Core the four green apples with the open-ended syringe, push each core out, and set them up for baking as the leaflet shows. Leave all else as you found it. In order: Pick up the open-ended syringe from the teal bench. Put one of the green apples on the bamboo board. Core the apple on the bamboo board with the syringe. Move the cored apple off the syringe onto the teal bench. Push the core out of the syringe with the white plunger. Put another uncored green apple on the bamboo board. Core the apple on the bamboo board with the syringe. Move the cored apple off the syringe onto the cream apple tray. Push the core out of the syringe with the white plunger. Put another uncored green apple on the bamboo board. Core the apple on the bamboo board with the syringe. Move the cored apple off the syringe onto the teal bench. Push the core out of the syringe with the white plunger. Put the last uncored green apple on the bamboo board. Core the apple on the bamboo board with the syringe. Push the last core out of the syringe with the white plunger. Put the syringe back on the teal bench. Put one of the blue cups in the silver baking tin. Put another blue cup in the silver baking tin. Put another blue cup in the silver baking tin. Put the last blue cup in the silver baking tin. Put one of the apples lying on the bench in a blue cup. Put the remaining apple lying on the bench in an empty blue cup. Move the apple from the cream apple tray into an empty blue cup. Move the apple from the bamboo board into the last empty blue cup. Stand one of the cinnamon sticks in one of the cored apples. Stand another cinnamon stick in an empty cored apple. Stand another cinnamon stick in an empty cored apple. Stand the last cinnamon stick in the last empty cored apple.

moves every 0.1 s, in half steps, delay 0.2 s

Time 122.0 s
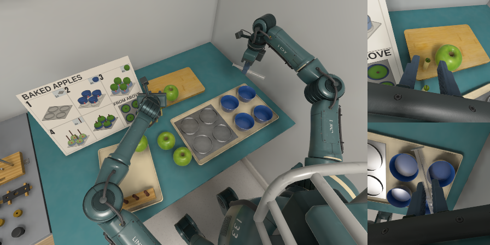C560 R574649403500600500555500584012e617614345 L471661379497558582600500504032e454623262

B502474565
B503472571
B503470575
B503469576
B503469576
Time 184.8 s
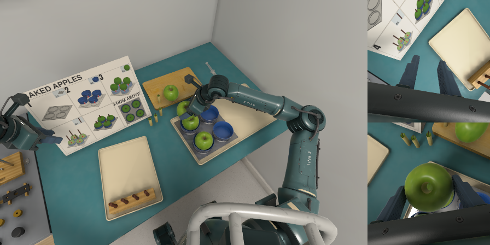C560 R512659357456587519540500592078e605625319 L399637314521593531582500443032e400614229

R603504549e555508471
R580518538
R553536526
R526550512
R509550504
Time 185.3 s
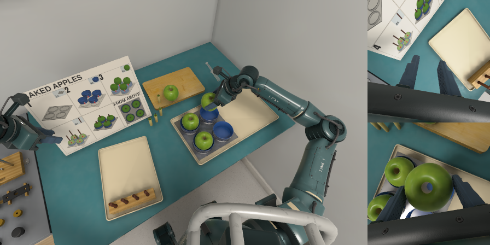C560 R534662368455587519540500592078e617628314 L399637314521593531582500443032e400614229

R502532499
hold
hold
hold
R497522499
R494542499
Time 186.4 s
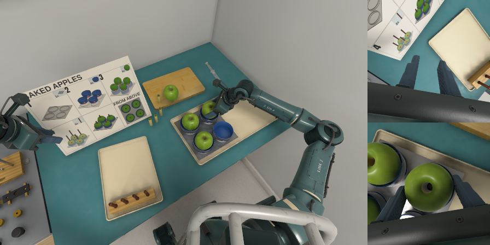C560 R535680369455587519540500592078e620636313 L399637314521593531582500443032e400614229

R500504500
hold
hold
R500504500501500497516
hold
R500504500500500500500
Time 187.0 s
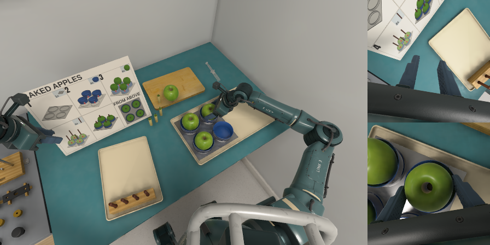C560 R535683369455587519540500592078e620637313 L399637314521593531582500443032e400614229

hold
hold
R500498500
hold
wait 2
R500470500
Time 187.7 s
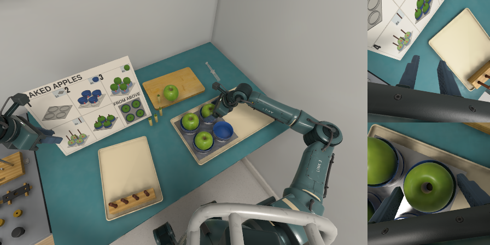C560 R535683369456587519540500592094e620637313 L399637314521593531582500443032e400614229

R495440503500500500503
R473424517502502503500
R447428533502504508500
R423450547505506511500e437478534
R408478557507506512500e424488537
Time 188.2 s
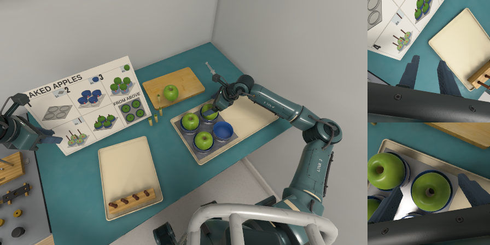C560 R531671371454586521541500591097e618634314 L399637314521593531582500443032e400614229

R400494562508508514500e416496535
R398496563507508515500
R402494563508508514500
R407496559508508514500
R424498549507508512500
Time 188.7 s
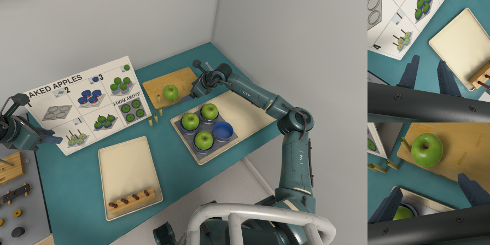C560 R506665386446579528547500588097e597631323 L399637314521593531582500443032e400615229

R444500535505506509500
R470500521
hold
hold
hold
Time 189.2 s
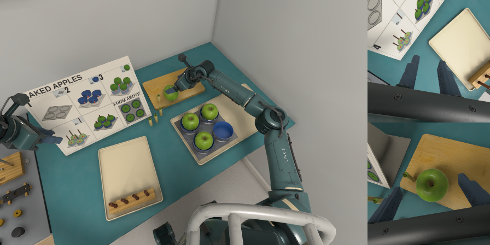C560 R491664396442574534551500586097e578633326 L399637314521593531582500443032e400615229

R489524505501500502500
R477548509
R478560506
R489556505503502501500
R495554503
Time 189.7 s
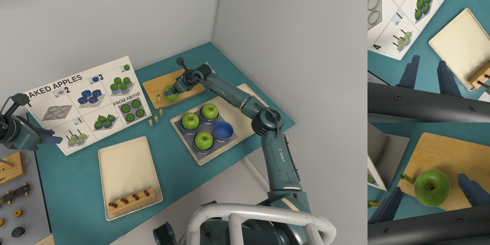C560 R488672397441573534551500586097e575637327 L399637314521593531582500443032e400615229

R497548502500500500500 L500500500
R497530499
hold
hold
R501498502500500500474
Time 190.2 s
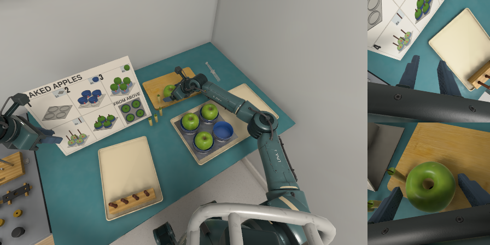C560 R487681397441573535551500586097e574642327 L399637314521593531582500443032e400615229

hold
R500500500
hold
hold
hold
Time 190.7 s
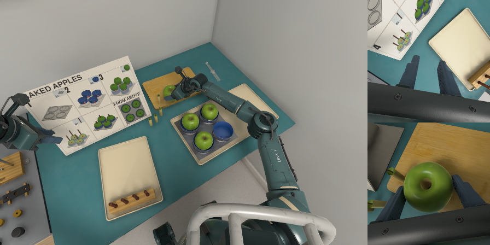C560 R487681398441573535551500586079e574642327 L399637314521593531582500443032e400615229

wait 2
R500470500
R500438500
R502414496
R513414487500496500500
R534422472500488500500
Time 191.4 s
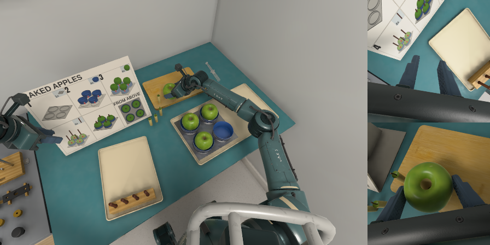C560 R487675398441573535551500586078e574639327 L399637314521593531582500443032e400615229

R553436453501482502500
R573462436501476502500
R587482423500472500500
R594496416499470498500
R594500416497468499500e607510460
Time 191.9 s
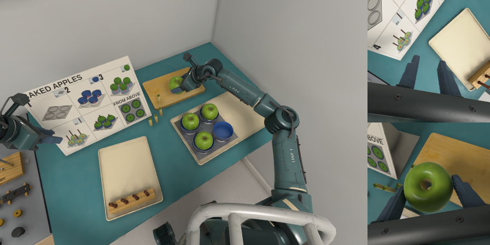C560 R498658388438573528541499591078e590632325 L399637314522593531582500443032e400615229

R594500416498468501500
R594498416500468500500
R596500415499470498500
R596500415499470498500
R592502417500470500500
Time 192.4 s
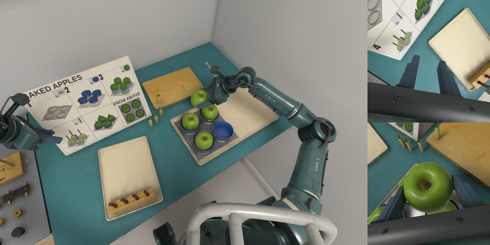C560 R523658366433573510514499599078e617635314 L399637314521593531582500443032e400614229

R587506423500472500500
R567522440499478498500
R544540461499484498500
R522554479
R509552492
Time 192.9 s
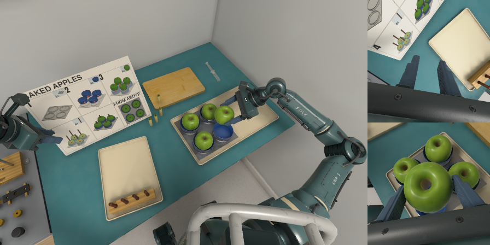C560 R546660346433574494490499599078e635639299 L399637314521593531582500443032e400614229

R502532499
hold
R500500500
hold
R500504500
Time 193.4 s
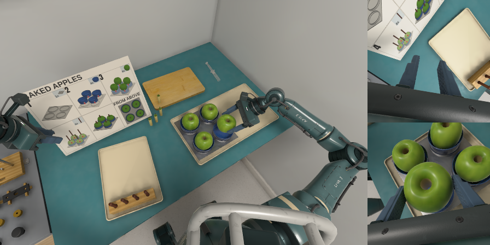C560 R549670344433574491486500599078e638640296 L399637314521593531582500443032e400614229

R499522503
R499542503
R500548500
R500542500
R500532500
R500524500
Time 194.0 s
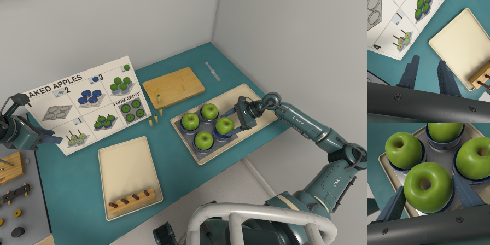C560 R549677344433574491486500599078e638642295 L399637314521593531582500443032e400614229

R500512500
R502504499
hold
hold
R500500500500498500516
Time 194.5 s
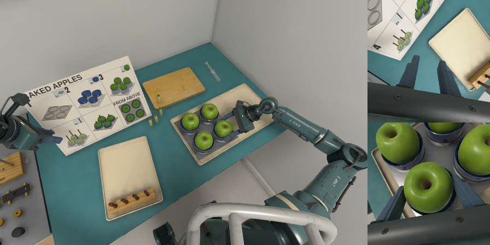C560 R549683344433574491486500599078e638643295 L399637314521593531582500443032e400614229

hold
hold
hold
R500500500
hold
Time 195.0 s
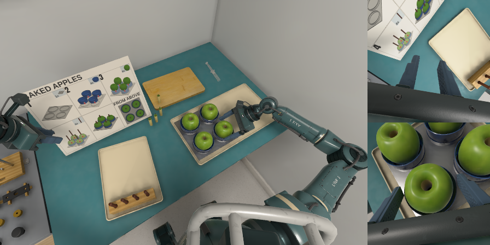C560 R549683344433574491486500599094e638643295 L399637314521593531582500443032e400614229

hold
R499468498
R495436496497500499460e499484506
R477418481499500498460e495480510
R454420463500500496460e488482515
R429442443501500494460e482484520
R414468429500500493460
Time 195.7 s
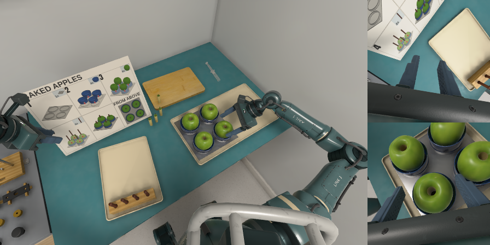C560 R547672343433574490486500599083e637640296 L399637314521593531582500443032e399614228

R410484422500498493465
R408486420501498494500
R408486420500500493500
R407484421499500494500e429470556
R407486421499498494500e417464556
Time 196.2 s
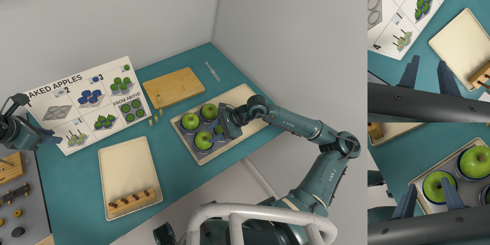C560 R524662321440579491485500599034e626635308 L399637314521593531582500443032e400614229

R408486420500498493500e406460553
R407486418501498494500e397456547
R407484418501500494500
R409484417500500493500
R410486419499498494500
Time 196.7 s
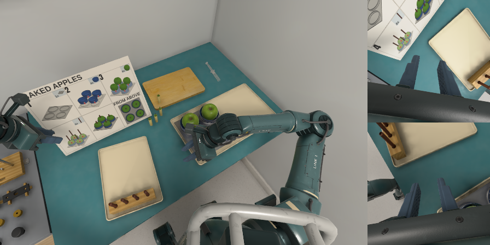C560 R502659302445583491484500599030e606627319 L399637314521593531582500443032e400614229

R412486422499498494500
R416486425500498493500
R431488437
R448492454501500497500e429470480
R474494476
